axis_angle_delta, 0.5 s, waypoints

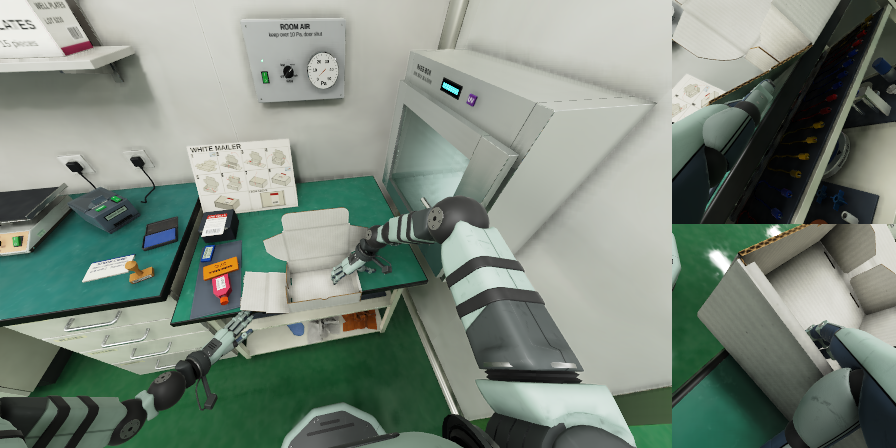R 528 -146 804, 2 -19 -98, -2 98 -19, 81, tips 13 -31 89, 18 110 90, 4 111 91, -10 111 88. L 399 236 762, 33 -24 -91, -73 54 -41, 25, tips 47 -87 63, 22 -120 82, 4 -129 86, -14 -119 85. Base. Camera 131 -12 1493, 69 -12 -71, -17 -99 0

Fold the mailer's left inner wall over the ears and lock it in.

right position: -0.1 -0.3 -1.0; rotation: -0.89 0.26 -0.39 3.1; thumb: 0.0 0.0 0.0; index: 0.0 0.0 0.0; middle: -0.3 -0.6 0.5; ring: 0.0 0.0 0.1
left position: 1.2 0.8 -0.2; rotation: 0.73 0.58 0.36 0.2; gripper: 2.6; thumb: 0.0 0.0 0.0; index: 0.0 -0.2 -0.2; middle: -0.1 0.0 0.0; ring: 0.0 -0.2 -0.3
base: 0.0 0.0 0.0
